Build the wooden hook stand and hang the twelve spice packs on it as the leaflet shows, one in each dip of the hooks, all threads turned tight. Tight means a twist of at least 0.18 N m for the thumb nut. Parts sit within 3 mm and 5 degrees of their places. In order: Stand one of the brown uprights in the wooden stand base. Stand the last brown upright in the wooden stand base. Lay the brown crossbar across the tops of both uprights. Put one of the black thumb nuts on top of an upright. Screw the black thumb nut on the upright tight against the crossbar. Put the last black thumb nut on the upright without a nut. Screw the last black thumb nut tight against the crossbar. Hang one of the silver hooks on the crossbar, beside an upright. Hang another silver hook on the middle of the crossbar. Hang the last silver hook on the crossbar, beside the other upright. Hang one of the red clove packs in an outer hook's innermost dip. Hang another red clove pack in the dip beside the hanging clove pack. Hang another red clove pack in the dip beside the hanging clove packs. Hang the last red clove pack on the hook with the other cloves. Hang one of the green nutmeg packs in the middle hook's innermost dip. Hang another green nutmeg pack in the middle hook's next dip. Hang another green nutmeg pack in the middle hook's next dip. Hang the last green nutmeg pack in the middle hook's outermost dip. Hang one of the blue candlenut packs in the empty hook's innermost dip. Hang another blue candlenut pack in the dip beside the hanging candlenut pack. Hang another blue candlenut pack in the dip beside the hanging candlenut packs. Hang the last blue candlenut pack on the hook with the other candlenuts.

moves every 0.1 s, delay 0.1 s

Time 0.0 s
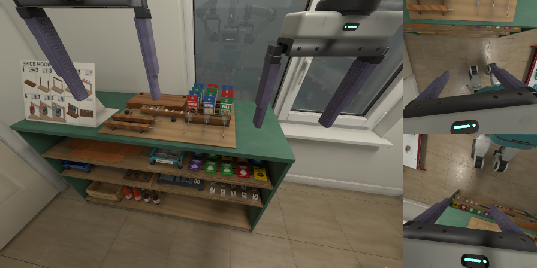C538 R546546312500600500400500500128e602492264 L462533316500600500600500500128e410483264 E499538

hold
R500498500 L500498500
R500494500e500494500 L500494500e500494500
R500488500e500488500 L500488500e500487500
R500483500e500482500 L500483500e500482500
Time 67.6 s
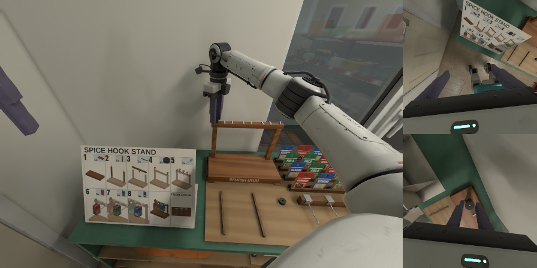C536 R517587392500600500554500584035e559537332 L424533286500600500587500549128e405484216 E470536

R500500500500445500500
R500500500500445500500
R500500500500445500500
R500500500500445500500
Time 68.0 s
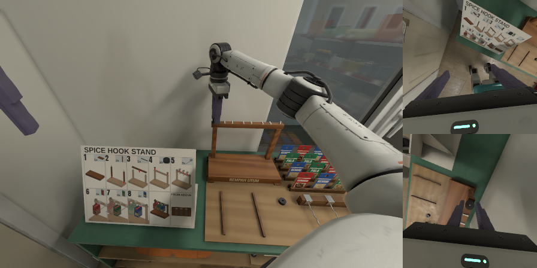C536 R517587392500600500474500597035e559537332 L424533286500600500587500549128e405484216 E470536

R500500500500446500500
R500500500500446499500
R500500500500445499500
R499500500500445500500
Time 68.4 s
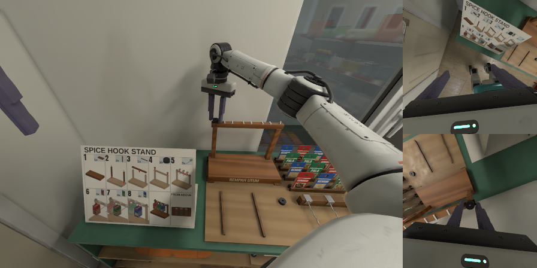C536 R517587392500600500411500546035e560536332 L424533286500600500587500549128e405484216 E470536

R500500500500445500500
R500499500500449500480
R500499500500467500500
R500500500500490499500
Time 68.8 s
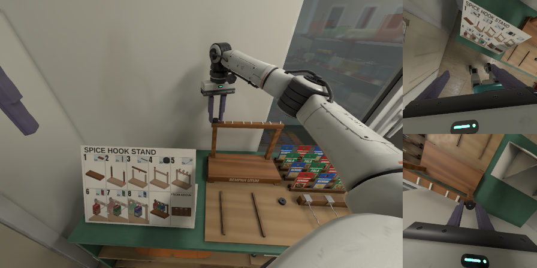C536 R517587392500600500406500467035e560536332 L424533286500600500587500549128e405484216 E470536

R500500500500519499500
R500500500500543500500
R501500500500553500500
R501500500500555500500
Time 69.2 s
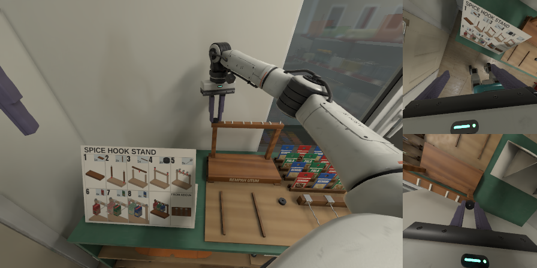C536 R517587392500600500401500487027e559536332 L424533286500600500587500549128e405484216 E470536

R500500500500555500500
R500500500500555500500
R500500500500555500500
R500500500500555500500
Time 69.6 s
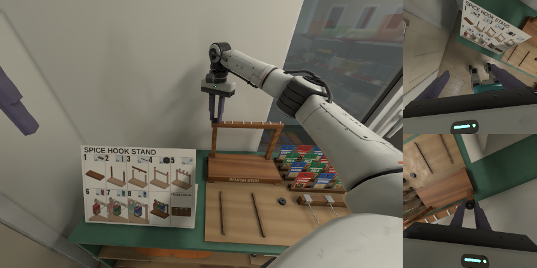C536 R517587392500600500424500565027e559536332 L424533286500600500587500549128e405484216 E470536

R500500500500554500500
R500500500500554501500
R500500500500555501500
R500500500500555500500e502496499
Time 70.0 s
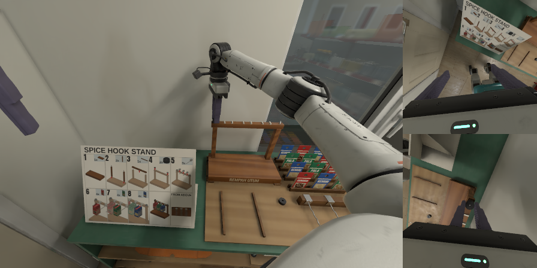C536 R517587392500600500497500600027e559537332 L424533286500600500587500549128e405484216 E470536

R499500500501555500500
R500500500501551500510
R500500501500533500508
R500500501500511500500
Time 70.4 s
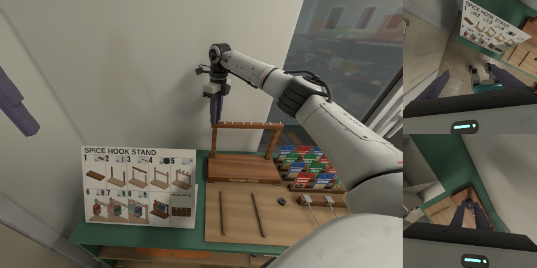C536 R517588392500600500571500571027e559536332 L424534286500600500587500549128e404484216 E470536

R500500500501481500500
R500500500501457500500
R500500500500447500500
R500500500500445500500
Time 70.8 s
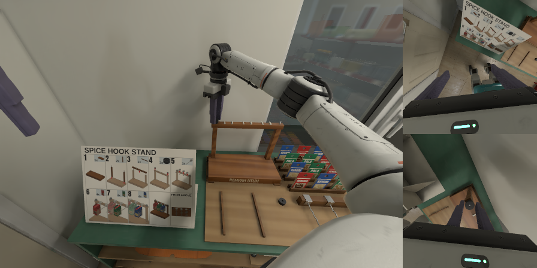C536 R517588392500600501554499584035e560536332 L424534286500600500587500549128e404484216 E470536

R500500500500445500500
R500500500500445500500
R500500500500445499500
R500500500500446499500
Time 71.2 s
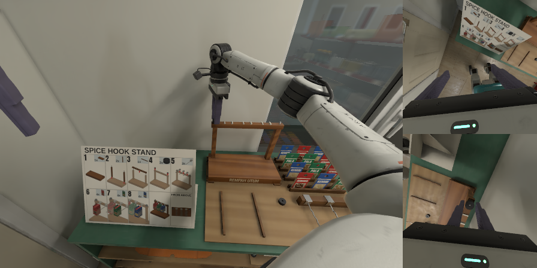C536 R517588392500600500484499599035e560536332 L424534286500600500587500549128e404484216 E470536

R500499500500446500500
R500499500500445500500
R500500500500445499500
R500500500500445499500
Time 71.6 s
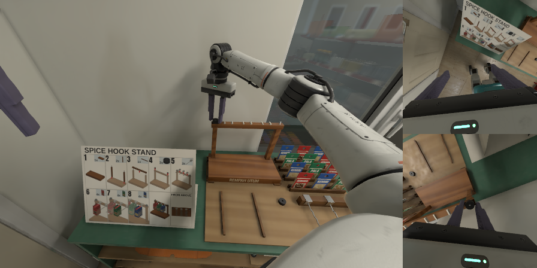C536 R517588392500600500416499555035e560536332 L424534286500600500587500549128e404484216 E470536

R500500500500445500500
R500500500500449500480
R500500500500467500500
R500500500500490500500
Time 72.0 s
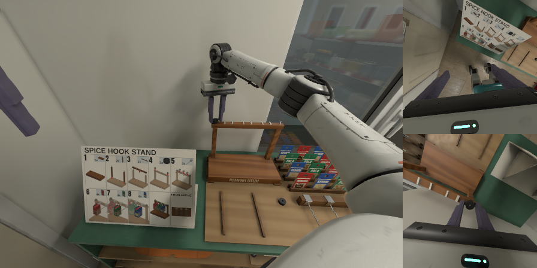C536 R517588392500600500406500467035e560536332 L424534286500600500587500549128e404484216 E470536

R500500500500519500500
R500500500500543500500
R500500500500553500500
R500500500500555500500
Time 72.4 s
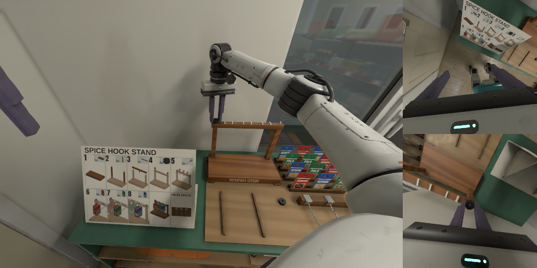C536 R517588392500600500401500488027e560536332 L424534286500600500587500549128e404484216 E470536

R500500500500555500500
R500500500500555500500
R500500500500555500500
R500500500500554501500
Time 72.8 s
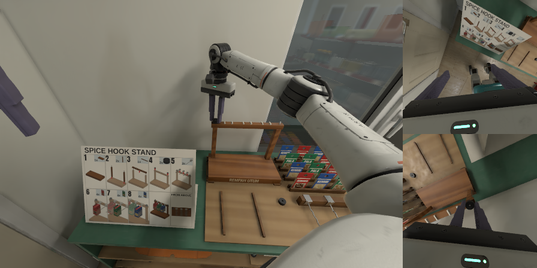C536 R517588392500600500424500565027e559536332 L424534286500600500587500549128e404484216 E470536

R500500500500554501500
R500500500500555500500
R500500500500555500500
R500500500501555500500
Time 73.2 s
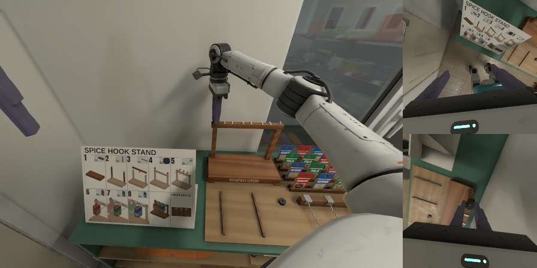C536 R517588392500600500497500600027e559536332 L424534286500600500587500549128e404484216 E470536

R500500500501555500500
R500500501501551501510
R500500501501533500508
R500500501500514500500
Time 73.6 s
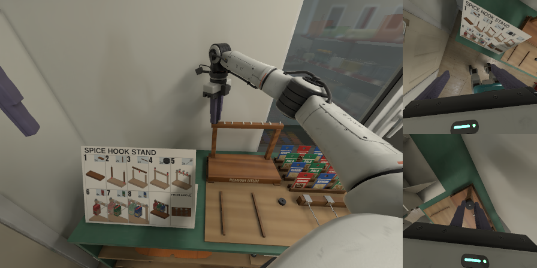C536 R517588392500600500564500577027e559537332 L424534286500600500587500549128e404484216 E470536

R500500500500504500500
hold
hold
hold
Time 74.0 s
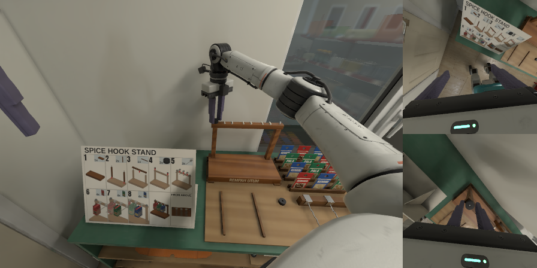C536 R517588392500600500579500561035e559537332 L424534286500600500587500549128e404484216 E470536

hold
hold
R500500500500477500500
R500500500500454500500
R500499500500446500500
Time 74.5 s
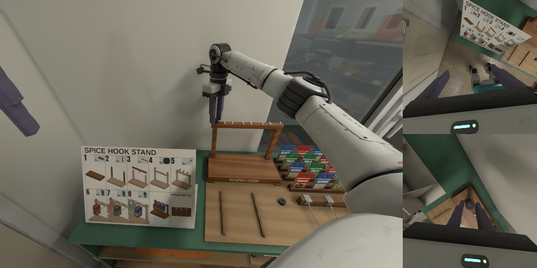C536 R517588392500600500562500578035e559537332 L424534286500600500587500549128e404484216 E470536

R500500500500446500500
R500500500500446500500
R500500500500445500500
R500500500500445500500
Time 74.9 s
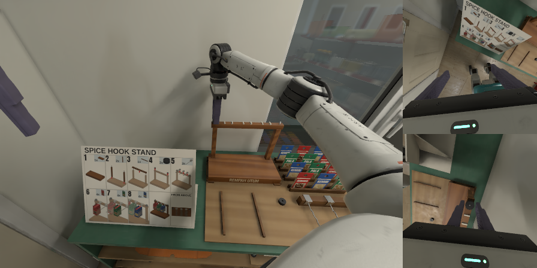C536 R517588392500600500495500600035e560537332 L424534286500600500587500549128e404484216 E470536

R500500500500445500500
R500500500500445500500
R500500500500445499500
R500500500500446499500
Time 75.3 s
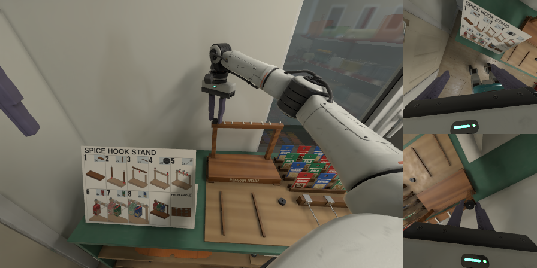C536 R517588392500600500416500555035e560536332 L424534286500600500587500549128e404484216 E470536

R500500500500446500500
R500500500500445500500
R500500500500449500480
R500499500500467500500
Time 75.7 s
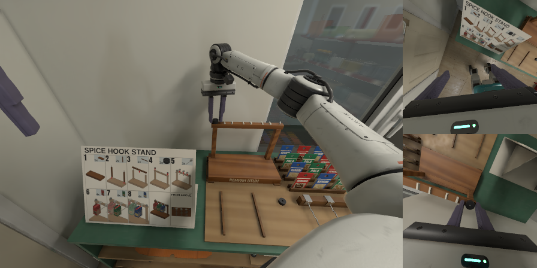C536 R517588392500600500401500485035e560536332 L424534286500600500587500549128e404484216 E470536

R500499500500489500500
R500500500500519500500
R500500500500543500500
R500500500500553500500
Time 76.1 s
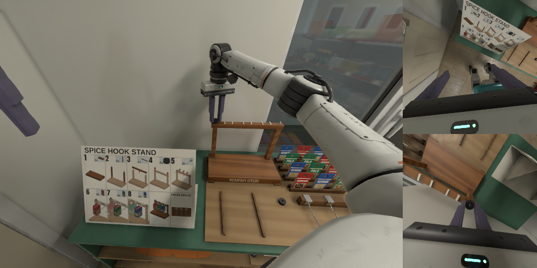C536 R517588392500600500405500469026e560536332 L424534286500600500587500549128e404484216 E470536

R500500500500555500500
R500500500500555500500
R500500500500555500500
R500500500500555500500
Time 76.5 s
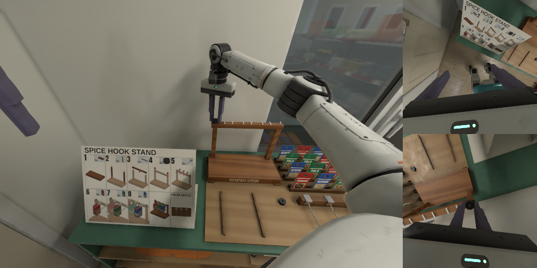C536 R517588392500600500418500557026e560536332 L424534286500600500587500549128e404484216 E470536

R500500500500555500500
R500500500500554500500
R500500500500554500500
R500500500500555500500
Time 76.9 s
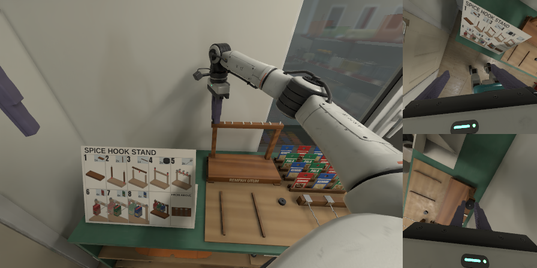C536 R517588392500600500486500599026e559537332 L424534286500600500587500549128e404484216 E470536

R500500500500555500500
R500500500500555500500
R500500500501551500510
R500500500501534500509
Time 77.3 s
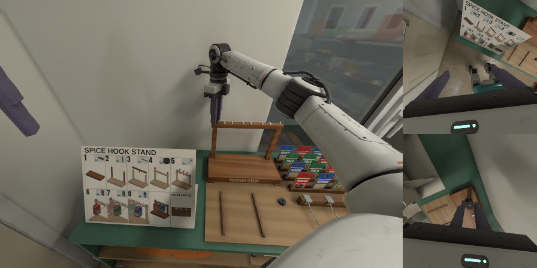C536 R517588392500600500564500577026e559537332 L424534286500600500587500549128e404484216 E470536

R500500501500511501500
R500500501500481500500
R500500500500457500500
R500499500500447500500
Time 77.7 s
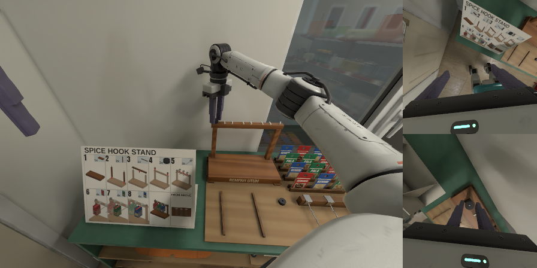C536 R517588392500600500563500578035e559537332 L424534286500600500587500549128e404484216 E470536

R500499500500445500500
R500500500500445500500
R500500500500445500500
R500500500500445500500
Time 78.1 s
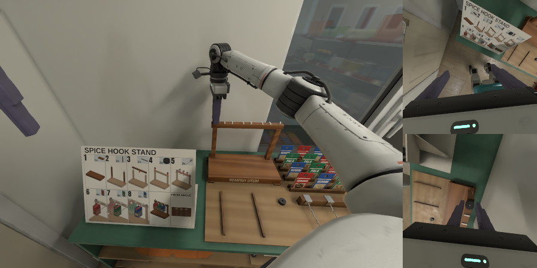C536 R517588392500600500484500599035e559537332 L424534286500600500587500549128e404484216 E470536

R500500500500445500500
R500500500500445500500
R500500500500446500500
R500500500500446500500
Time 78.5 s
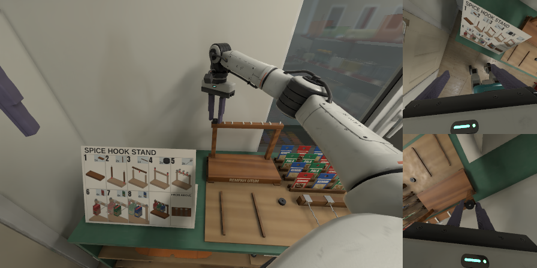C536 R517588392500600500416500554035e559536332 L424534286500600500587500549128e404484216 E470536

R500500500500445500500
R500500500500445500500
R500500500500449499480
R500500500501467499500
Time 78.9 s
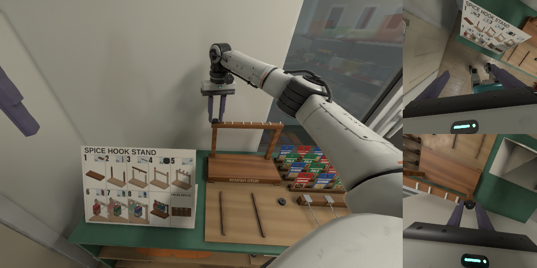C536 R517588392500600500403500475035e559536332 L424534286500600500587500549128e404484216 E470536

R500500500500490500500
R501500500500519500500
R500500500500543500500
R500500500500553500500
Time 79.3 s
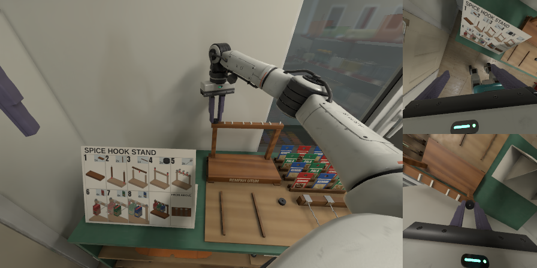C536 R517588392500600500405500469027e559536332 L424534286500600500587500549128e404484216 E470536

R500500500500554500500
R500500500500555500500
R500500500500555500500
R500500500501555500500
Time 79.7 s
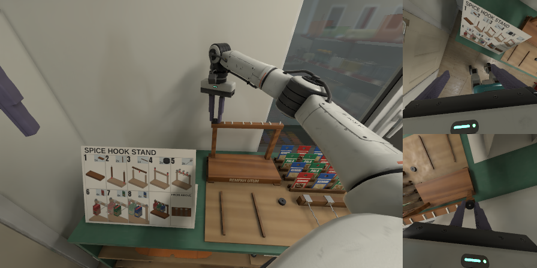C536 R517588392500600500412500548027e559536332 L424534286500600500587500549128e404484216 E470536

R500500500501555500500
R500500500500554501500
R500500500500554501500
R500500501501555500500
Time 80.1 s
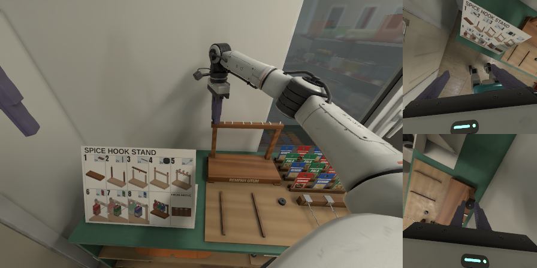C536 R517588392500600500486500599027e559537332 L424534286500600500587500549128e404484216 E470536

R500500501501555500500
R500500501501555500500
R500500501501551500510
R500500500501534500508
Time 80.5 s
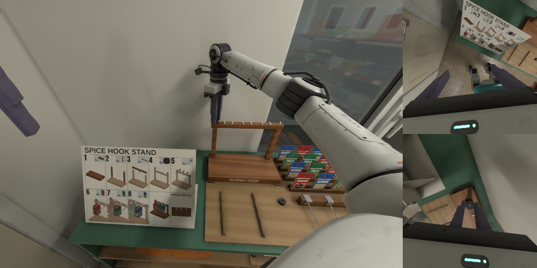C536 R517588392500600500564500577027e559537332 L424534286500600500587500549128e404484216 E470536

R500500500501515500500
hold
hold
hold
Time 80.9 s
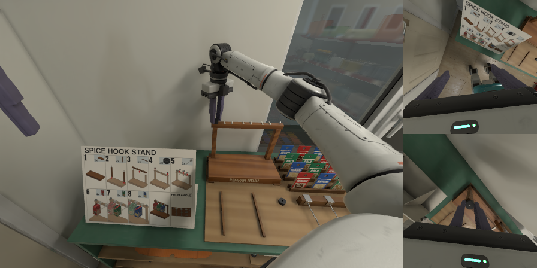C536 R517588392500600500579500561027e559538332 L424534286500600500587500549128e404484216 E470536

hold
hold
hold
R500500500500477500500
R500500500500454500500
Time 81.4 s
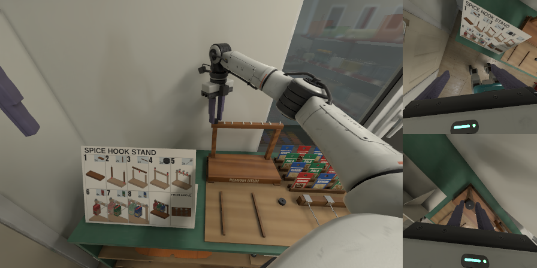C536 R517588392500600500576500565035e560538332 L424534286500600500587500549128e404484216 E470536

R500500500500446500500
R500500500500445500500
R500499500500445499500
R500499500500445499500
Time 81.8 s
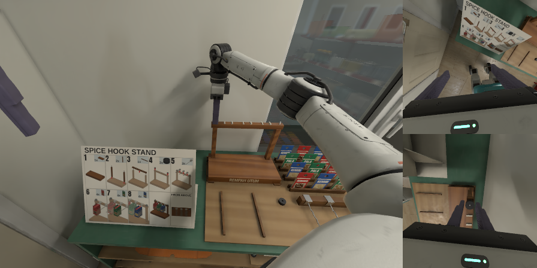C536 R517588392500600500515500599035e560537332 L424534286500600500587500549128e404484216 E470536

R499500500500445500500
R500501500500446500500
R501501500500446499500
R500500500500445499500
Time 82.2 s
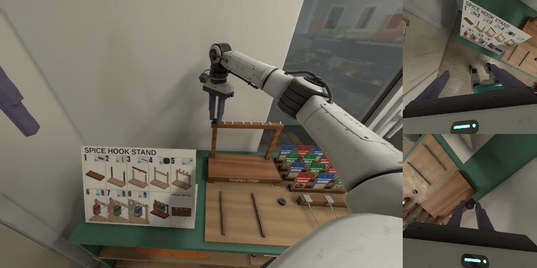C536 R517588392500600501430499571035e560537332 L424534286500600500587500549128e404484216 E470536

R499500500499445500500
R500500500499445500500
R500500500500445500500
R500500500500449500480
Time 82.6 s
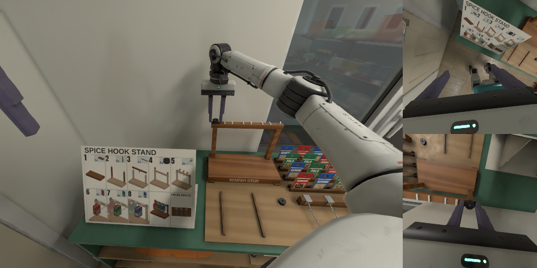C536 R517588392500600500400500495035e559536332 L424534286500600500587500549128e404484216 E470536

R500500500500467500500
R500500500500490500500
R500500500500519500500
R501500500500543500500
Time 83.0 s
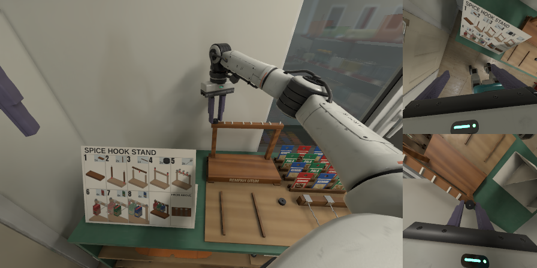C536 R517588392500600500408500461028e559536332 L424534286500600500587500549128e404484216 E470536

R500500500500553500500
R500500500500555500500
R500499500500555500500
R500499500500554500500
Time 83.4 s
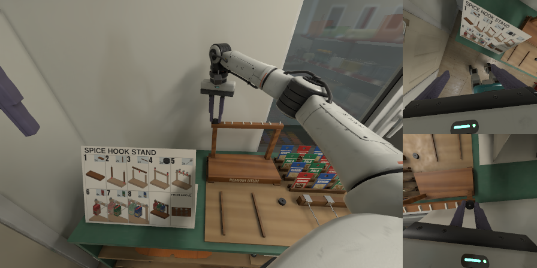C536 R517588392500600500408500539026e559537332 L424534286500600500587500549128e404484216 E470536

R500499500500554500500
R500499500500555500500
R500499500500555500500
R500499500500555500500
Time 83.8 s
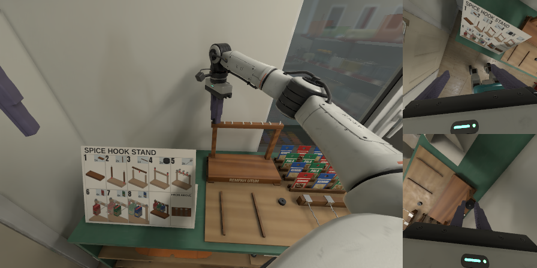C536 R517588392500600500466500594026e559537332 L424534286500600500587500549128e404484216 E470536

R500499500500555500500
R500499500501555500500
R500499500501555500500
R500499500500551500510
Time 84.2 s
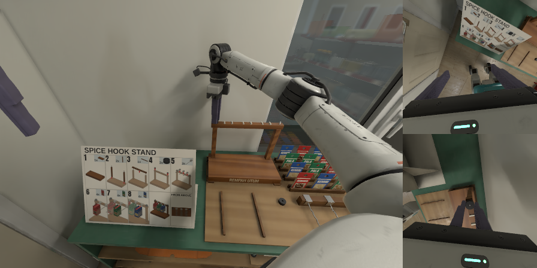C536 R517588392500600500547500588026e559537332 L424534286500600500587500549128e404484216 E470536

R500499500500533500509
R500499500501510500500
R500499500501481500500
R500500500500457500500
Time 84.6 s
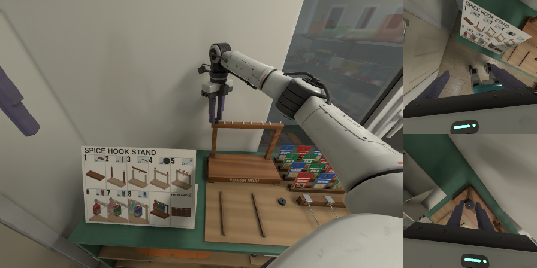C536 R517588392500600500575500567035e559538332 L424534286500600500587500549128e404484216 E470536

R500501500500447500500
R500501500500446500500
R500500500500445500500
R500499500500445500500
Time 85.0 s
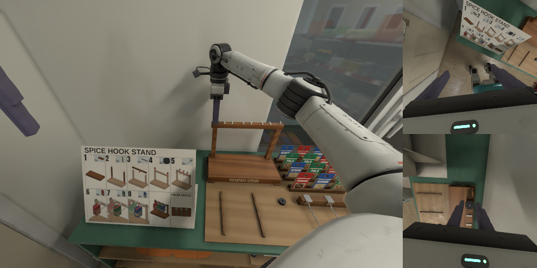C536 R517588392500600500505500600035e560537332 L424534286500600500587500549128e404484216 E470536

R500500500500445500500
R500500500500445499500
R500500500500446499500
R500500500500446500500
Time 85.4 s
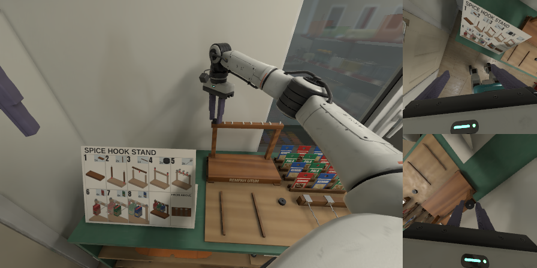C536 R517588392500600500429500571035e560537332 L424534286500600500587500549128e404484216 E470536

R500501500500445500500
R500500500500445500500
R500500500500445499500
R500500500500449499480
